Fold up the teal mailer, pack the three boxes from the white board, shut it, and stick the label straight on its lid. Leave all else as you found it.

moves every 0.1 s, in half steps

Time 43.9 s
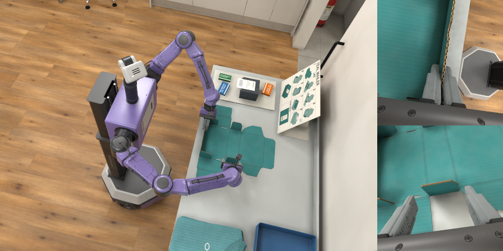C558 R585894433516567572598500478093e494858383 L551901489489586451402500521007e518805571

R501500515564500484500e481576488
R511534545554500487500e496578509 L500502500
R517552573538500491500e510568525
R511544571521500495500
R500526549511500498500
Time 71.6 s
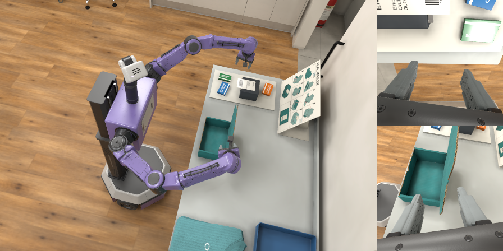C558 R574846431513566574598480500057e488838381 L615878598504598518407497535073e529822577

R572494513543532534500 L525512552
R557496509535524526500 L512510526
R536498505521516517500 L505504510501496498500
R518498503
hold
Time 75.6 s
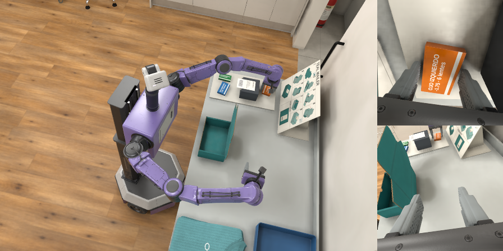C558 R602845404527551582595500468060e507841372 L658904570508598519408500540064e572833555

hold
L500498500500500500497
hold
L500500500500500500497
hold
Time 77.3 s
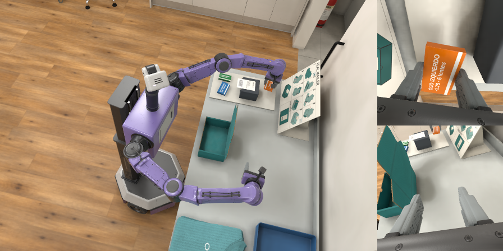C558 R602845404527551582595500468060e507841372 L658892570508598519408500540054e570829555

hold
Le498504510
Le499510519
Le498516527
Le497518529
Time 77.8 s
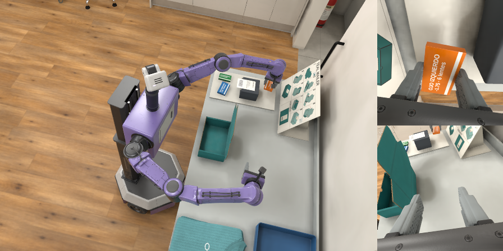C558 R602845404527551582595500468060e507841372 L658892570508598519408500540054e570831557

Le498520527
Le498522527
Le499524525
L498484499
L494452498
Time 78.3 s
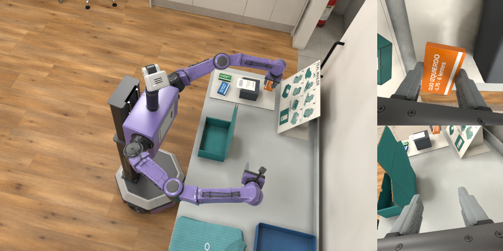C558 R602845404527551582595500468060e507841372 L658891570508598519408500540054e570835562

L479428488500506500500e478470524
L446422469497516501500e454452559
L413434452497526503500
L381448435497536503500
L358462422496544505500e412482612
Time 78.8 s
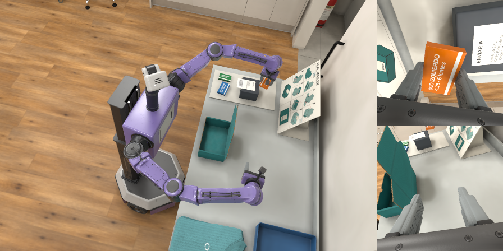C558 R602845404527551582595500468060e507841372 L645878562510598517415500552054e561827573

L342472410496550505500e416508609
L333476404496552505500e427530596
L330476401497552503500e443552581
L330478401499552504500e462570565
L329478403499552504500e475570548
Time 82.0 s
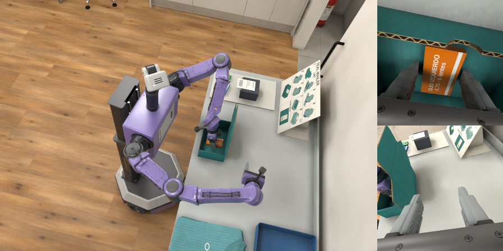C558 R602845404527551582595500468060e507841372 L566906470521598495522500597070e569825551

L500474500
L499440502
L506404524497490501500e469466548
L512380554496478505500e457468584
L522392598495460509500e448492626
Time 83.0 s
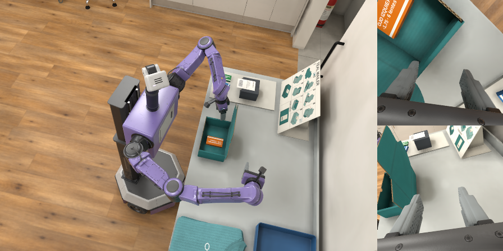C558 R602845404527551582595500468060e507841372 L574883508513599496472507596070e550832589

L537502683496426516500
L539506684499426515503
L541510685499424513500e412642550
L541514685501424513500e408604540
L540516682502426511500e409560532
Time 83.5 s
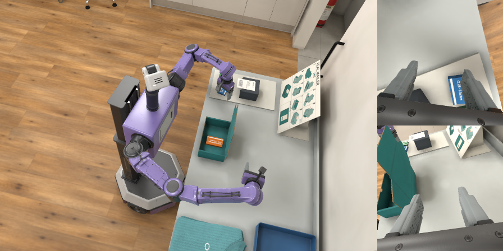C558 R602845404527551582595500468060e507841372 L581884543505600497429506570073e533863604

L537520677504430512500e415522527
L530530646505442510500e433504519
L521542607506458507500e447498514
L512540563505474504500
hold
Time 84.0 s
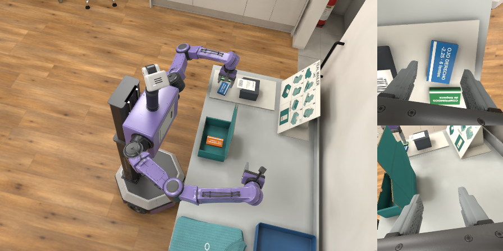C558 R602845404527551582595500468060e507841372 L586890567500600499410500543073e519866608

L502512511
hold
hold
hold
L499516502
L499532504e487504501
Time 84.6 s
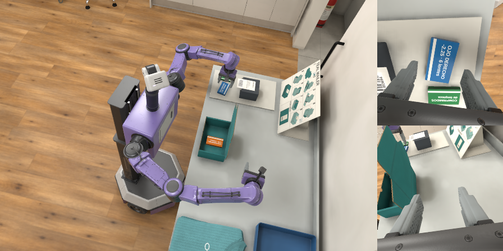C558 R602845404527551582595500468060e507841372 L586892568500600500409500542073e518866608

L498554506e480512501
L498566506501502498497e476514501
L499564504e478520500
L499552502501502498497
L500532500
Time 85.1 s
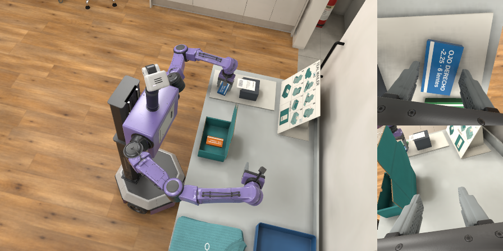C558 R602845404527551582595500468060e507841372 L586903568500600500410500543067e515869608

L500516500500500500497
hold
L500502500500500500497
hold
L500500500500500500497
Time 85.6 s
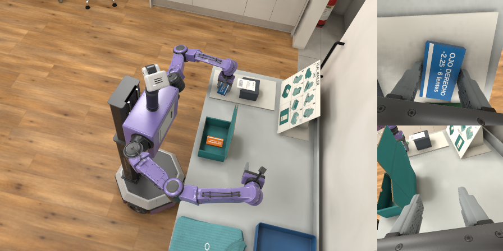C558 R602845404527551582595500468060e507841372 L586905568500600500410500543061e514870608

hold
L500498500500500500497
hold
L500500500500500500497
hold
L500498500500500500497
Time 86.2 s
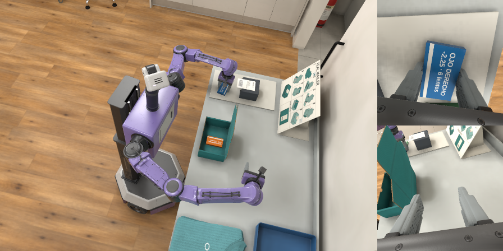C558 R602845404527551582595500468060e507841372 L586905568500600500410500543054e514870608

L500484500500500500497
L500468500500500500497
L500440500
L500422500500500500497
L500432500
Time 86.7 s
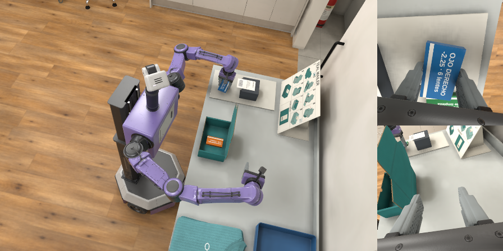C558 R602845404527551582595500468060e507841372 L586896569500600500410500543054e516867608

hold
hold
L500496500
hold
hold
L493480478500508500500
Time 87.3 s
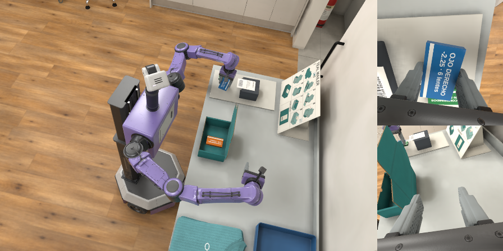C558 R602845404527551582595500468060e507841372 L586893568500600500410500543054e517865608

L489462451500518500500e522470500
L478456402500538500500
L468466359500556500500
L461478329500568500500
L457486315499574502500
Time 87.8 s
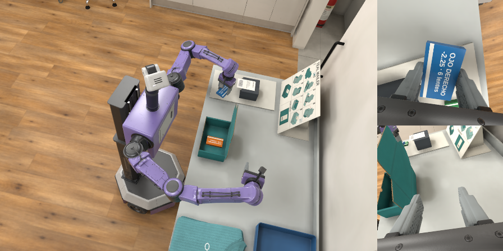C558 R602845404527551582595500468060e507841372 L582886550501600500424500564054e527859606

L454488311499576502500
L454490311499576502500
L454490311497576501500
L455490309498576499500
L455490309498576499500e624444361
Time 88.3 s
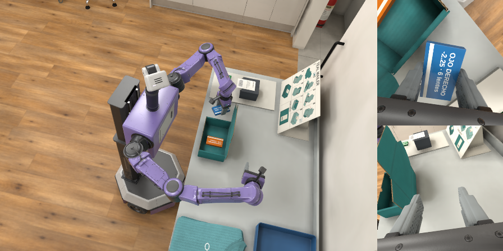C558 R602845404527551582595500468060e507841372 L574884509500600501470499595054e553847591

L455492309498576499500e613452340
L455502309497576501500e599470326
L456520318497572501500e581492328
L465568356497556501500e560530360
L475612403497538501500e540562406
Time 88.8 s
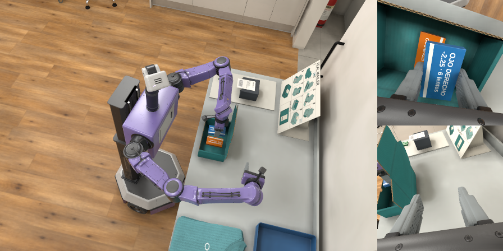C558 R602845404527551582595500468060e507841372 L567886477500600501514499599054e573841559

L487614450e523568457
L495588481496510499500e510552485
L500550496e503532497
L501528498
hold
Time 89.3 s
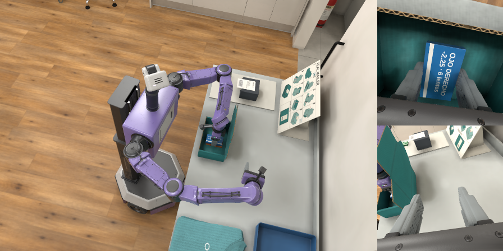C558 R602845404527551582595500468060e507841372 L565903471500600500523500597054e576851554

hold
hold
hold
hold
L500500500500500500516
hold
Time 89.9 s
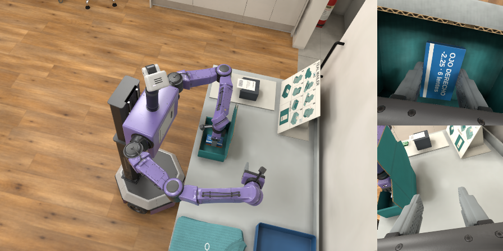C558 R602845404527551582595500468060e507841372 L565903471500600500523500597068e576851554

L500500500
hold
L500494500
L500466500
L500434506e495464507
L508410535e486456535
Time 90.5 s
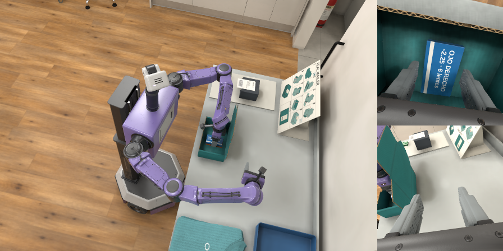C558 R602845404527551582595500468060e507841372 L565899471500600500523500597070e575849554

L515404574e473458571
L526426617e456476614
L532454647e438498639
L535480665e419518655
L537494673502502501500e403532653
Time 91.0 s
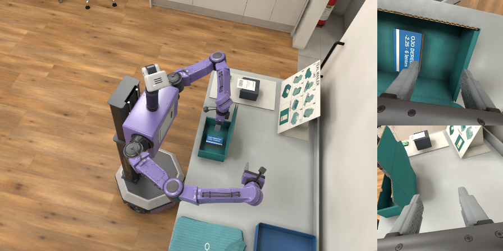C558 R602845404527551582595500468060e507841372 L570886492500600499523501597070e566845575

L538500675e387536643
L536502674502502501500e379540627
L535504676502502501500
L535504676502502501497
L537504677
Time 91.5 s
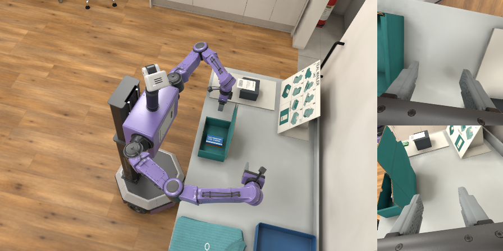C558 R602845404527551582595500468060e507841372 L577886526500600499524501597067e542853600

L537504677502502501500
L537504677
L537504677
L537504677
L538504675502502501500
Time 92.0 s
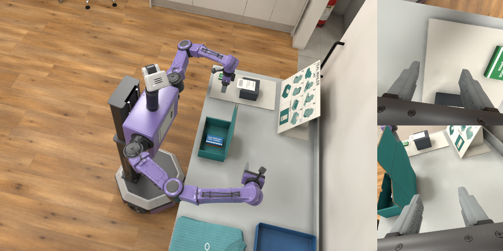C558 R602845404527551582595500468060e507841372 L583886560500600499525501597067e520859608

L536506670
L532510658
L525520625
L517528590
L510526553
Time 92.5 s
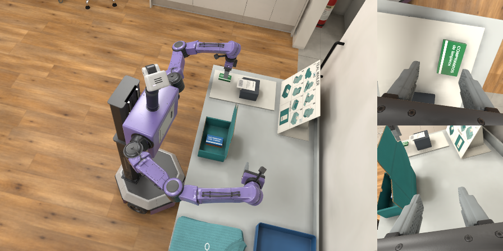C558 R602845404527551582595500468060e507841372 L589889588500600499526501596067e513863609

hold
L501508509503500499500
hold
L500500500
hold
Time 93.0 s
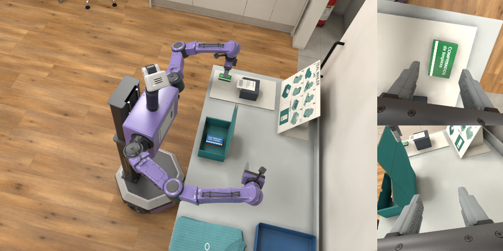C558 R602845404527551582595500468060e507841372 L589891591500600500526500597067e512864609

L499508502
L499522504
L498542506
L500562506500502500500
L500568506500502500497
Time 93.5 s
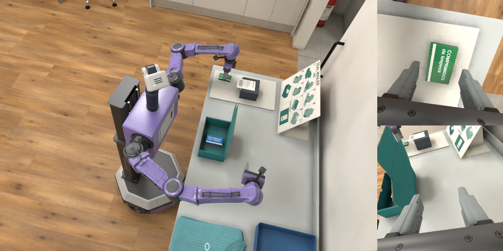C558 R602845404527551582595500468060e507841372 L589898592500600500526500596067e511866609

L499562502e489530496
L499544502500500500497
hold
L500510500501500498497
hold
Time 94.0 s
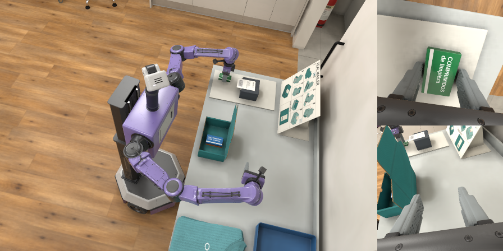C558 R602845404527551582595500468060e507841372 L589905592500600500527500596058e510870608

L500500500500500500497
hold
L500500500500500500497
hold
L498500499500500500497
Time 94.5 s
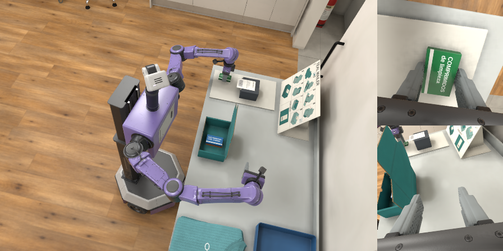C558 R602845404527551582595500468060e507841372 L589905592500600500527500596052e509870608

hold
L500500500500500500497
hold
L500492500500500500497
L500478500500500500497
L500454500
L500426500500500500497
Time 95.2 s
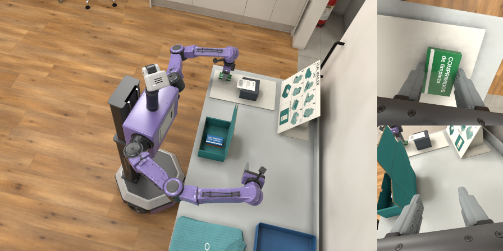C558 R602845404527551582595500468060e507841372 L589903592500600500527500596049e510869608

L500424500
L501444498
hold
hold
hold
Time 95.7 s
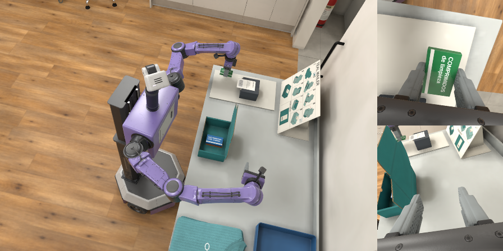C558 R602845404527551582595500468060e507841372 L589892592500600500527500596049e512865609

hold
L495476485
L489454462
L482448414
L471458369500498500500
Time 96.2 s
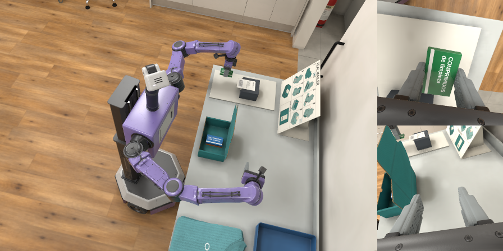C558 R602845404527551582595500468060e507841372 L588886585500600500527500596049e513862609

L464474336
L461484322
L460490320499498502500
L459490317
L459490317499498502500
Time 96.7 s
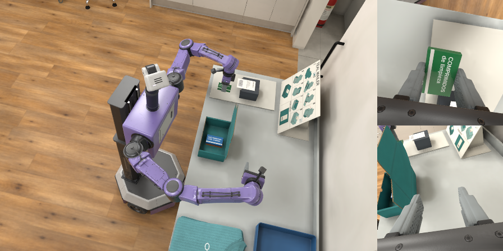C558 R602845404527551582595500468060e507841372 L581883550500600501525499597049e524856607

L457490316
L457492316
L457490316497498501500
L457490315
L457490315498498499500
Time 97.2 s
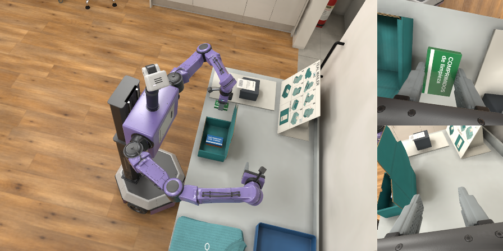C558 R602845404527551582595500468060e507841372 L574881514499600501524499597049e550851594

L457490315498498499500e621460351
L459492315e605462343
L459504317498496499500e588472330
L461524327e569486336
L468572366e549524371
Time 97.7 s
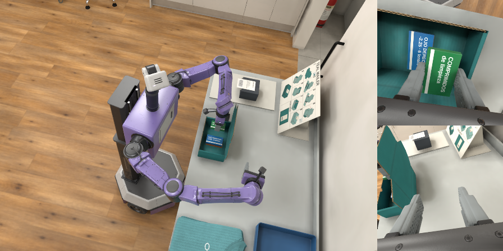C558 R602845404527551582595500468060e507841372 L567882479500600502523499597049e572844563

L479612410e531558418
L489612455e517566461
L496586481e508554486
L500550494
L499526497
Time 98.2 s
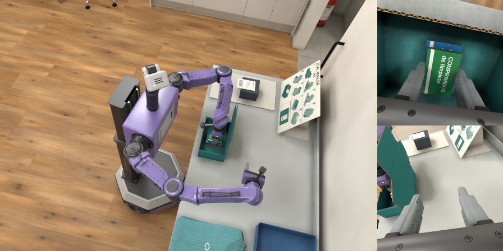C558 R602845404527551582595500468060e507841372 L565899471500600501522499597049e576853553

L499512497
L500506500
hold
hold
R476518506500508500500 L500504500500500500516
R453534512501514498500 L500498500
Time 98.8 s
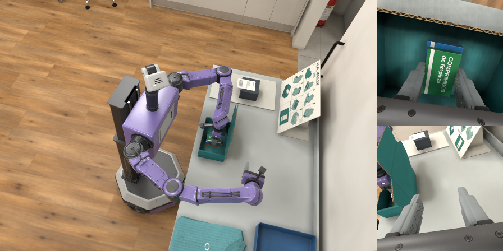C558 R601845404528551582595500468060e506841371 L565900471500600500522500597053e576854553

R451534511501514498500 L500468500
R463522507 L499426504500498500497e497456503
L501386524492492503500e486442535
L505368555484484509493e471444575
L509384600470470516500e444476641
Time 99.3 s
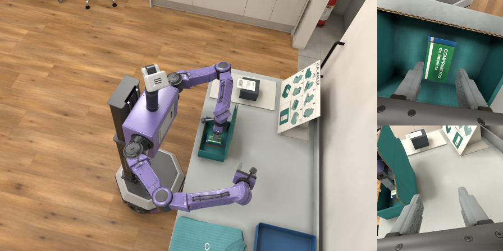C558 R595850405533550580592500462060e495843362 L565886473499600497519503598055e574846557

L508414636460458526493e408512692
L511444663453450533500e363540719
L517462674451446539492
L536472670451446545500
L560476658450444552491
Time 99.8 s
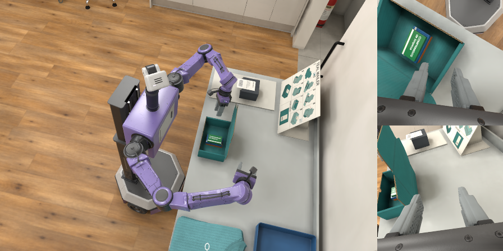C558 R595849406533550580593500462060e496844362 L568873503484592464484533593040e548852596

L598480623450446558500
L631484582450448564492
L651488513452450569500
L657490449455454573493
L648492394459460574500
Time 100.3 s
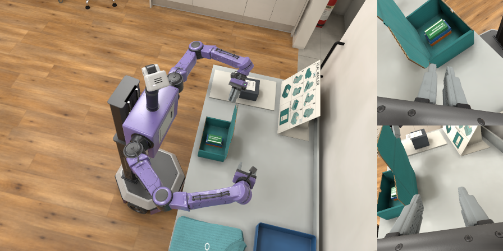C558 R595849406533550580592500462060e496844362 L591869516469563428438544565016e540855601

Re500498500 L638490364461466573493e625516402
L629490348463472574500e623528384
L625490347463478574500
L619492351466482573500
L611494360468486567492
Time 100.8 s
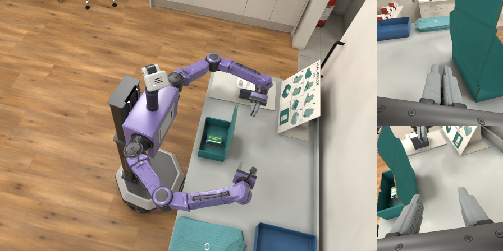C558 R595849406533550580592500462060e495843362 L617866490461523411412520544008e565859578

L589504384474490556500
L566512412482494542500
L540514447488496525500
hold
hold
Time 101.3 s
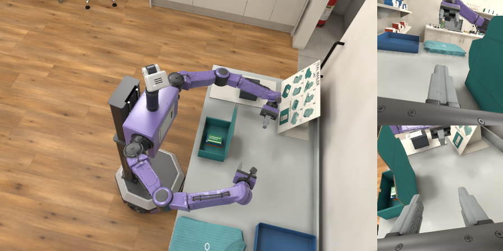C558 R595850405533550580593500462060e495843362 L630867474461501408408500539000e575863557

hold
hold
hold
B496500503
B484500512
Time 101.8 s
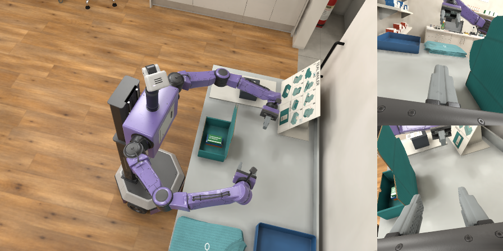C558 R595850406533550580593500462060e495843362 L630868473462500408408500538000e574864557

B468499525
L493494508 B454498538
R489490513 B447498544
B446498541
B454498536
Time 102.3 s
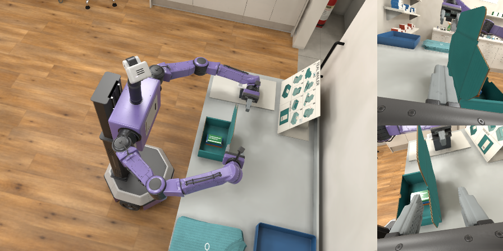C558 R580849433522550584597499475060e489843374 L606867504474500403403501526000e544864577

B468499526
R507506492 B485499512
L507506492
hold
hold
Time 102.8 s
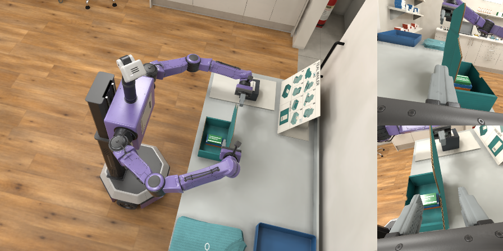C558 R577850438519550584598500478060e486843379 L601868510478500403403500522000e532864584

hold
R495496502 L497496503500500500500
hold
hold
hold
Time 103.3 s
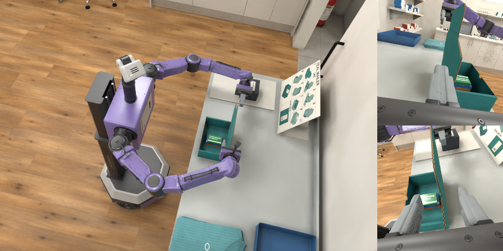C558 R577850438519550584597500478060e486843378 L601868510477500403403500523000e532864583

hold
hold
hold
hold
R504512519500500500496 L498500495 B500500500
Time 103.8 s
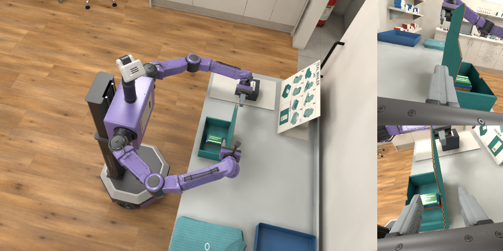C558 R577850438519550584597500478060e486843378 L601867510477500403403500523000e532864583

R508524541500500500488 L495500490
R514540570500498500500 L492502482
R517550584500498500497 L490502477500498500500
R518548582 L487504472
R514540565500500500495e523516517 L487504472
